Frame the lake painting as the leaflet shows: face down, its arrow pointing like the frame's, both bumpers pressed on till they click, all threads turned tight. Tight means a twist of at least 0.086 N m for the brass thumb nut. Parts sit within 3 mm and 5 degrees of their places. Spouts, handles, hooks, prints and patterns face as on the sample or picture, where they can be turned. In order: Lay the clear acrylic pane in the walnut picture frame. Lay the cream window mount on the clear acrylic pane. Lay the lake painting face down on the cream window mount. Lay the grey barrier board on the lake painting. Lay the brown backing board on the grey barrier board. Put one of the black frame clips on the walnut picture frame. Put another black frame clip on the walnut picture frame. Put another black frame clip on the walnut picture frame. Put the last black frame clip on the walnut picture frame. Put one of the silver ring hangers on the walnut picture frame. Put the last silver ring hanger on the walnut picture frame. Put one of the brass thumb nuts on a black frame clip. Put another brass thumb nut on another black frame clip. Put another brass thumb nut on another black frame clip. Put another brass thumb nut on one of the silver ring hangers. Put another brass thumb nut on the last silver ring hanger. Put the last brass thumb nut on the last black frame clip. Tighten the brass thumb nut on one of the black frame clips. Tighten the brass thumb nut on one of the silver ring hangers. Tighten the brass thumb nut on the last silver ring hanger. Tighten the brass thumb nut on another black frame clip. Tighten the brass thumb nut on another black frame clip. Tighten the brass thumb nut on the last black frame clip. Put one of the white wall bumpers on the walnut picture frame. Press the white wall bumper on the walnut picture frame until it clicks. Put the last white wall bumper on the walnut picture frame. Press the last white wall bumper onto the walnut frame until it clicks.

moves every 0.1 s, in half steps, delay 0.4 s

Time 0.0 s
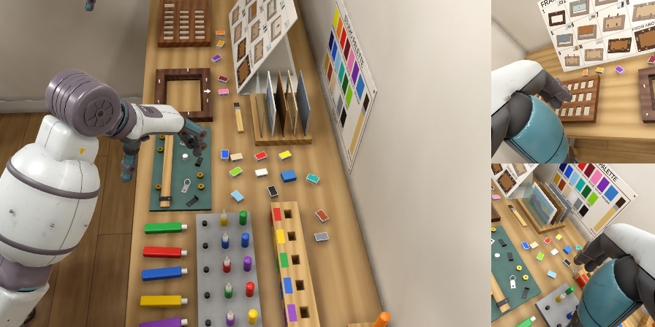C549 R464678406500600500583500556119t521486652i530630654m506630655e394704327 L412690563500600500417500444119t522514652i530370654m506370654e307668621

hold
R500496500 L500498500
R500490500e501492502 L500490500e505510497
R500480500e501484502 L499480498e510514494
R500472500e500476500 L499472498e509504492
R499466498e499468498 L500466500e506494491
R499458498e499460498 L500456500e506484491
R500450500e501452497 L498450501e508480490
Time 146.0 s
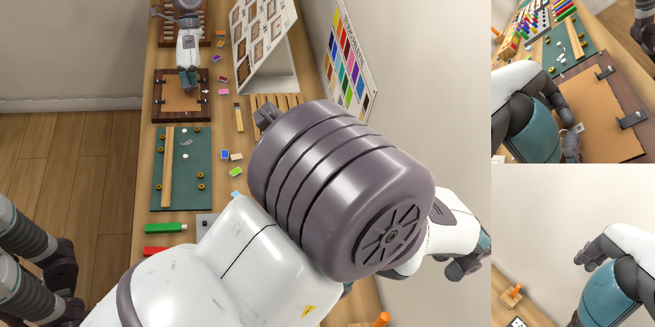C549 R539610311500600500594500533119t521486652i530630654m506630655e444626249 L464741530501600495485505599001t524458633i527428635m509446593e369631567

Lt501497498i501502498m500501496
Lt501496498i501503498
Lm500500496
Li500504499m500500496
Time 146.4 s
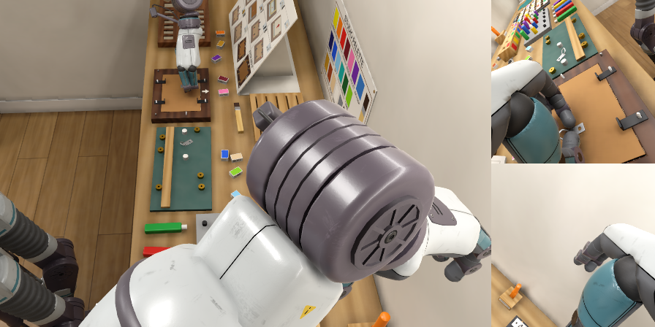C549 R539610310500600500594500533119t521486652i530630654m506630655e444626249 L464741529501600495485505599000t524458633i527430635m509446593e369631567

Lm500500496
hold
L500500500t501496499m500500496
L500496500
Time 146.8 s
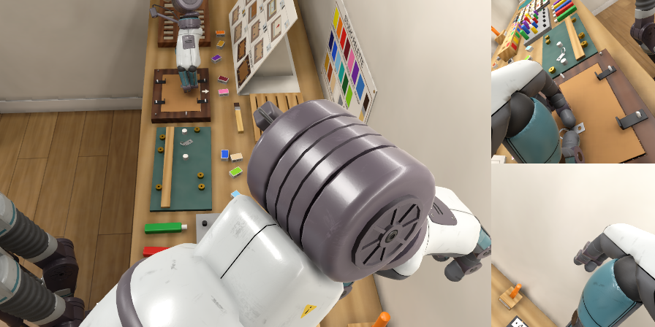C549 R539610311500600500594500533119t521486652i530630654m506630655e444626249 L464741530501600495485505599000t524457633i528430635m509446587e369631567

L501490502
L502482503m500499498
L506476510
L508474521
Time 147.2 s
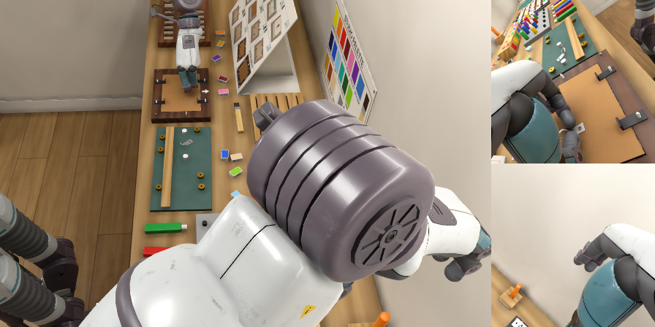C549 R539610311500600500594500533119t521486652i530630654m506630655e444626249 L464741530501600495485505599000t524458633i527430636m509446583e369631567

L509474537500498500500
L510478550500496500500
L511486556500496500500
L510498555500496500500
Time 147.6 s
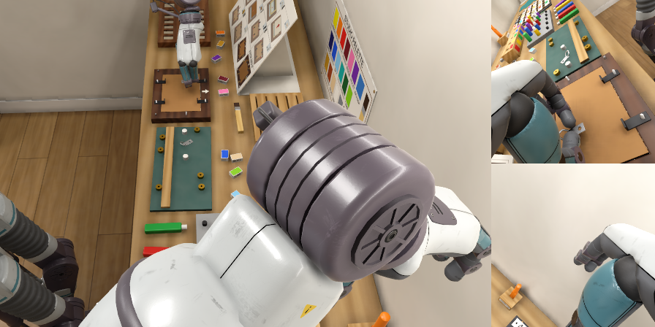C549 R539610311500600500594500533119t521486652i530630654m506630655e444626249 L465736532501600495485505599000t524458634i527430636m509445581e368629568

L507508542
L506514529
L504512514
L503508505
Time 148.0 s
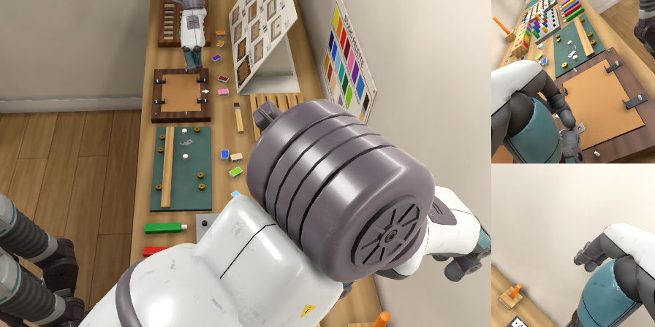C549 R539610311500600500594500533119t521486652i530630654m506630655e444626249 L467733543501600495482506598000t524458634i527430636m509445581e369628568

L503504501503498501500
hold
L499500498500500500500
hold
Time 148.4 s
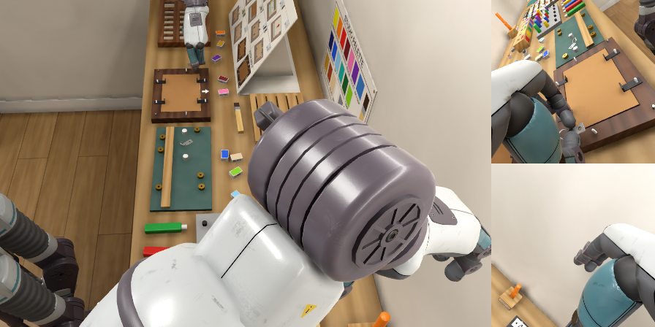C549 R539610311500600500594500533119t521486652i530630654m506630655e444626249 L468735548501600495482506598000t524458634i527430636m509445581e370630567

L498502501
L496504500500504500500
L490506499500510500500
L486508497500512500500
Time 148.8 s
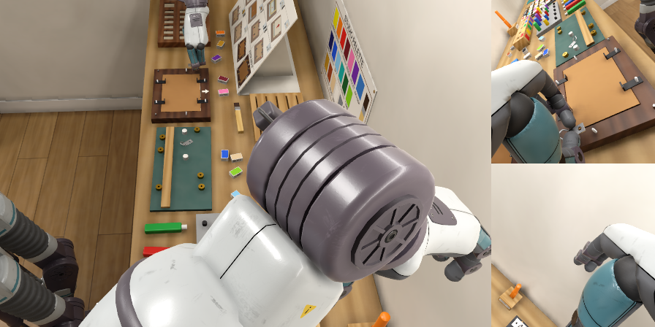C549 R539610311500600500594500533119t521486652i530630654m506630655e444626249 L468736547501600495481505598000t524458634i527430636m509445581e370630567

L485508498500512500500
L488506500
L496504500
L497504499
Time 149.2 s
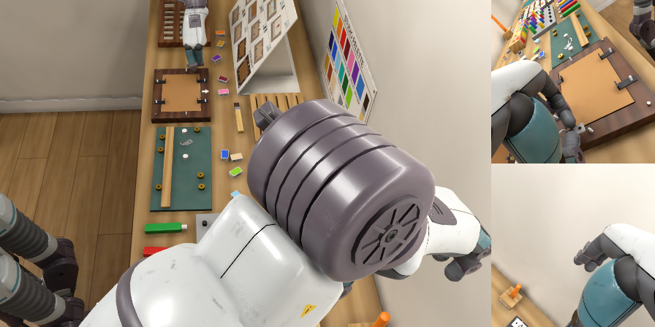C549 R539610311500600500594500533119t521486652i530630654m506630655e444626249 L466737547501600495487505599000t524458634i527430636m509445581e371630567

L499504498
L500506500
L500506500
L500508500
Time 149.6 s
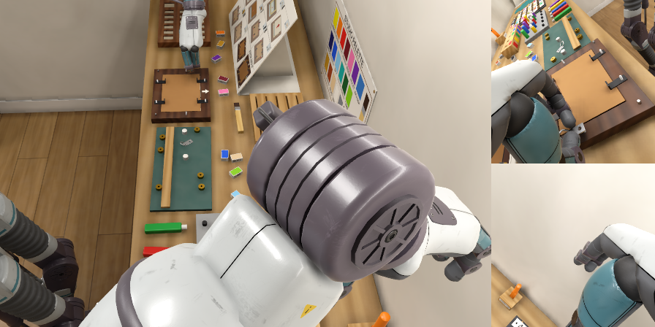C549 R539610311500600500594500533119t521486652i530630654m506630655e444626249 L465738547501600495490505599000t524458634i527430636m509445581e370631567

L500510500
L500512500
L500510500t500497499i500503499
Lt500499500i500501500
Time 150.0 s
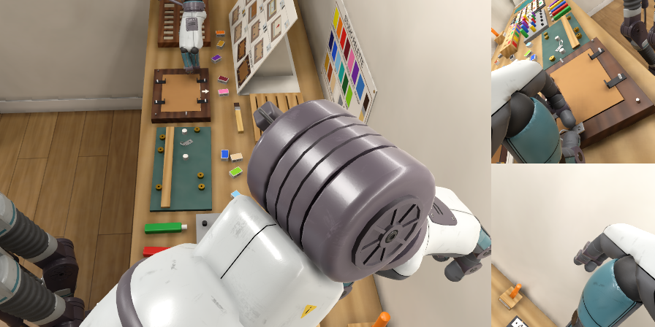C549 R539610311500600500594500533119t521486652i530630654m506630655e444626249 L465739547501600495490505599000t524458634i527430636m509445581e371631567

L499502503t500501500i500499500
L499502503
Lt500502500i500499500
Lt500502500i500499500
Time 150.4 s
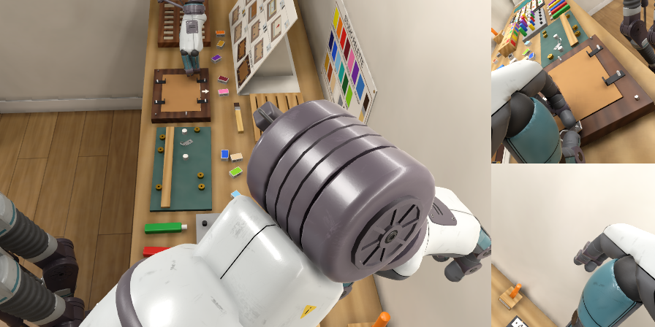C549 R539610311500600500594500533119t521486652i530630654m506630655e444626249 L465741547501600495490505599000t524458633i527430636m509445581e371632566

Lt500504500i499496500
Lt500502500
Lt500501500i499496500
Lt500499500
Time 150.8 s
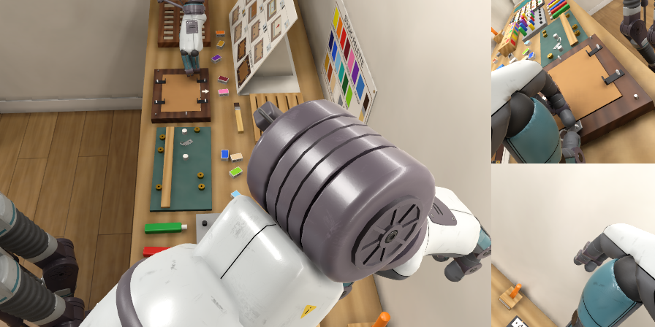C549 R539610311500600500594500533119t521486652i530630654m506630655e444626249 L465741547501600495490505599002t524459634i527429636m509445581e371632566

hold
L500494500
L502486499i500501500
L506478501i500499500m500501504
L510474501i500500499m500500507
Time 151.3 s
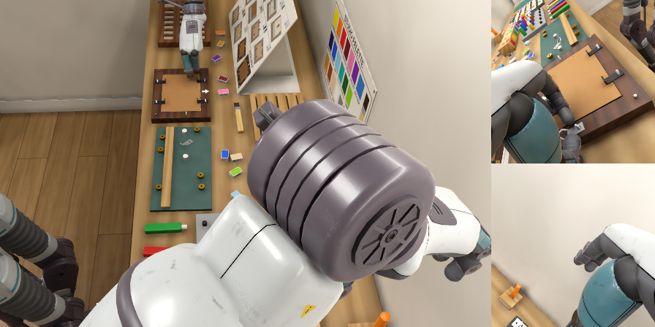C549 R539610311500600500594500533119t521486652i530630654m506630655e444626249 L465741547501600495490505599006t524461633i526424636m509445581e371632566

L514478501t500499500m500500508
L513488499m500500507
L509496499m500500505
hold
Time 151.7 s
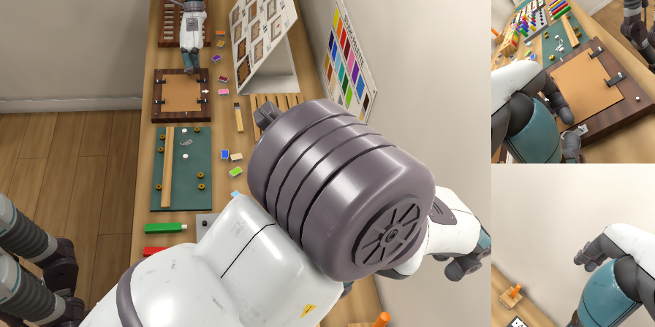C549 R539610311500600500594500533119t521486652i530630654m506630655e444626249 L465738548501600495490505599005t524460633i526424636m509446583e371631567

Lm500500502
hold
L500498500t500502500i500498501
L505494492500506500500t500504500i500496501
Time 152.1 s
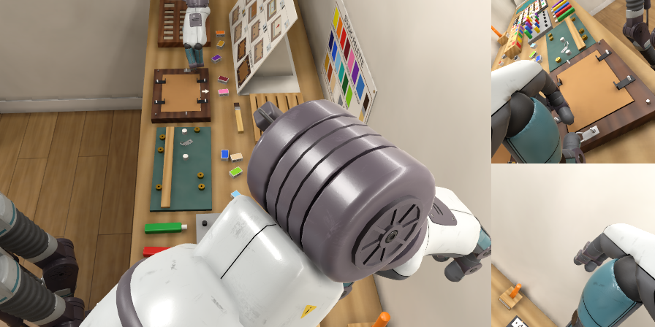C549 R539610311500600500594500533119t521486652i530630654m506630655e444626249 L468735547501600495490505599004t524459633i527424635m509446591e372630567

L510490482500514500500
L517484466500526500500e535494495
L517478452500536500500e547492492
L513478445501546502500
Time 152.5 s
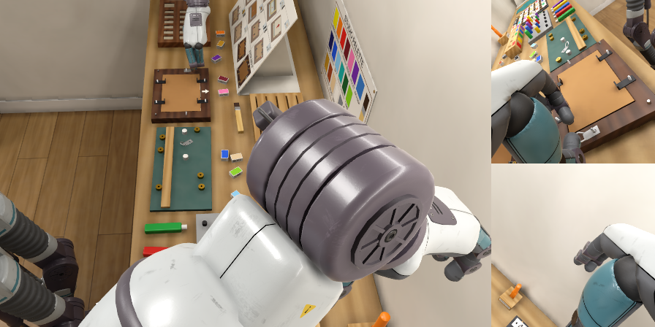C549 R539610311500600500594500533119t521486652i530630654m506630655e444626249 L468735547501600495491505599006t524461633i527423635m509446593e373630567

L507482442501552502500
L501488441501556502500
L496490439501556502500
L491494440499556503500
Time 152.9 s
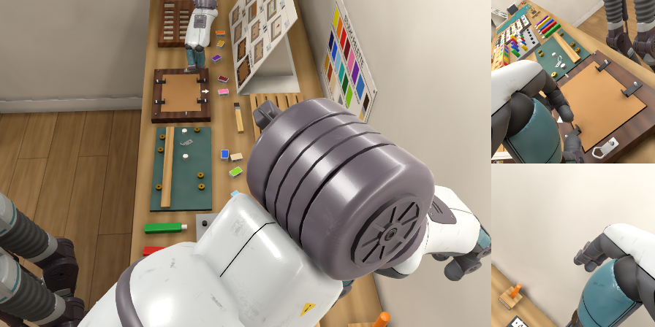C549 R539609311500600500594500533119t521486652i530630654m506630655e444626249 L471730538500600495517505598010t524463633i526420636m509446593e381629565

L491496440499556503500
L491496440501556502500
L488500439501556502500
L487502440500554500500e547498481
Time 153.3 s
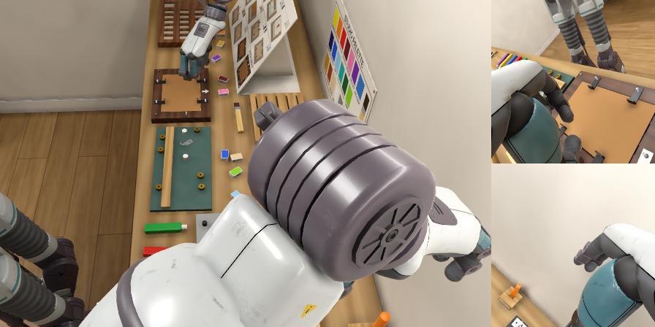C549 R539610311500600500594500533119t521486652i530630654m506630655e444626249 L470728525498600496556505583010t524463633i526420636m509446593e391630562

L489502441500554500500e548498480
L489502441501556502500e549502477
L487508440501556502500e550506474
L492506441501554502500
